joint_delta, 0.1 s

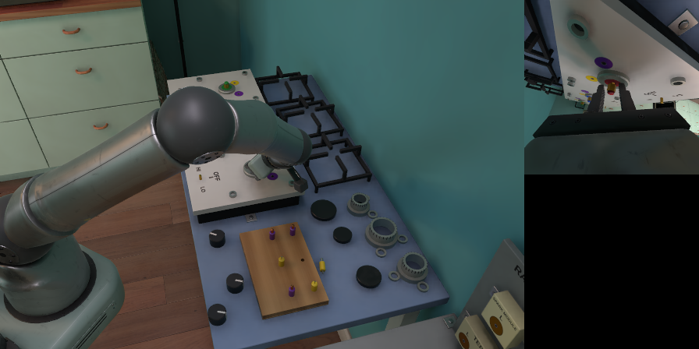R joints 68 51 44 105 16 38 -127, 535 -166 88, 36 58 -73, -93 28 -23, 26. Torso joints 558. Base. Camera -192 -582 854, 63 35 -69, 48 -88 0

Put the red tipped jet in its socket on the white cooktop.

R457466478499424492465500 B500500500
